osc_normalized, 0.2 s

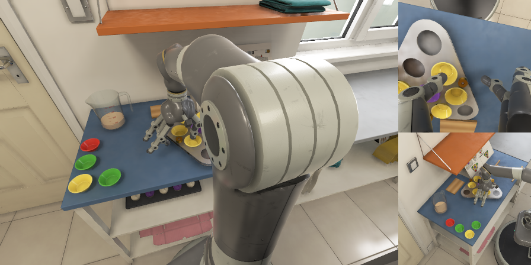R 467 -76 829, 1 3 -100, 17 99 3, 77, tips 0 -52 176, 30 115 165, 0 48 178, -30 119 162. Base. Head -31 42. Camera 12 113 1299, 63 -38 -67, -52 -86 0

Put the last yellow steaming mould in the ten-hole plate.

[0.020, 0.283, 0.003, 0.007, -0.008, -0.221, -0.01, 0.000, 0.000, 0.000, 0.000, 0.000, 0.000, 0.000, 0.000, 0.000, 0.000, 0.012, -0.010, 0.000, 0.000, 0.000, 0.000, 0.000]
